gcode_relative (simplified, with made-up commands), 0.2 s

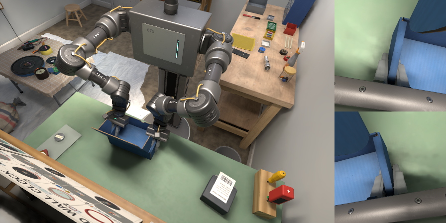R 491 -112 30, 47 -4 -88, -2 -100 3, 12. L 483 124 32, 48 3 -88, 2 -100 -2, 9. Base. Camera 879 313 922, -58 -20 -79, -39 92 5

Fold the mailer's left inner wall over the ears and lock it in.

T1 G91 G1 X-0.1 Y-0.3 Z-1.4 A0.3 B0.3 C-0.2 S9.2
T2 G91 G1 X0.0 Y0.0 Z0.0 A0.0 B0.0 C0.0 S7.7
